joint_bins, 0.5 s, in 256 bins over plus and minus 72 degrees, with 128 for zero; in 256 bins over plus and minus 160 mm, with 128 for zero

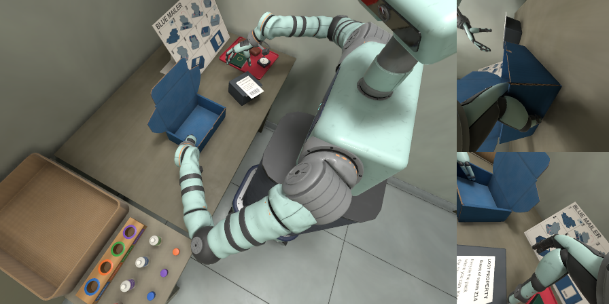R joints 20 64 -20 118 73 -72 40, 459 -287 894, 1 0 -100, 92 38 1, 81, tips 13 -11 103, 18 88 105, 4 90 105. L joints 32 45 -49 99 59 -41 -33, 490 135 768, 51 6 -86, -12 99 0, 4, tips 9 -32 103, 14 -47 104, 4 -49 104. Torso joints 260. Base. Camera 173 421 1574, 16 -39 -91, -88 -47 5

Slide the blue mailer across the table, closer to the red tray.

120 124 136 99 115 145 121 255 128 128 128 128 128 128 128 128 128 126 126 131 129 122 125 135 0 124 146 136 126 117 133 128 121 131 128 128 128 128
